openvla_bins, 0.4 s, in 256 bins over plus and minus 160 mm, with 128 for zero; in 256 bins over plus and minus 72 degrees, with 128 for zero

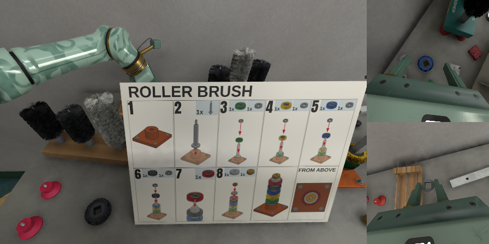R 569 -102 544, 0 8 100, 100 1 0, 32. L -71 -104 575, 50 45 74, 35 68 -65, 84. Base. Head 0 46. Camera 415, 0 -70 -72

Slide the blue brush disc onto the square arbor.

123 122 121 128 128 127 65 128 128 127 128 128 128 194 128 128 128 128 128
